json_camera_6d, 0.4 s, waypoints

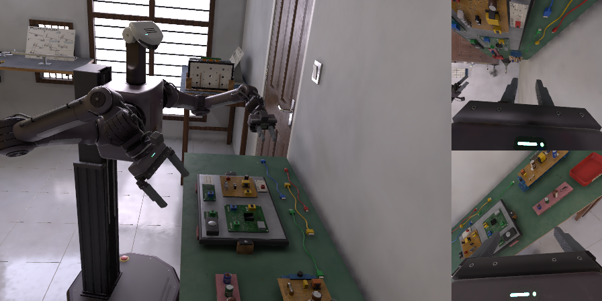R -139 97 1006, 57 75 33, -40 61 -69, 110. L 171 -50 1522, 20 71 -67, 97 -5 23, 36. Base. Camera 768, 9 -91 -40
{"right": {"position": [-0.139, 0.097, 1.006], "rotation": [0.715, -0.264, -0.648, -0.399, 0.607, -0.688], "gripper": 0.110}, "left": {"position": [0.171, -0.050, 1.522], "rotation": [-0.136, 0.698, 0.703, 0.971, -0.047, 0.235], "gripper": 0.036}, "base": [0.000, 0.000, 0.000]}

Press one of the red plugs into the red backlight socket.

{"right": {"position": [-0.139, 0.098, 1.006], "rotation": [0.714, -0.265, -0.648, -0.398, 0.608, -0.687], "gripper": 0.110}, "left": {"position": [0.258, 0.064, 1.484], "rotation": [-0.190, 0.564, 0.804, 0.963, -0.054, 0.265], "gripper": 0.036}, "base": [0.000, 0.000, 0.000]}
